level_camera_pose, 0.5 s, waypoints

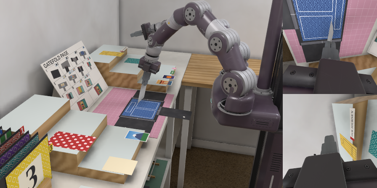R -45 479 1954, -92 31 23, 30 95 -8, 0. L 28 591 1446, -21 97 10, -89 -23 39, 0. Base. Camera 713, 1 41 91, 100 -2 0
R489620738408531523530595492000 L507648611479597510411477539000 B500500500

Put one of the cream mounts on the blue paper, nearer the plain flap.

R489620739 L506649611477597506406477524000
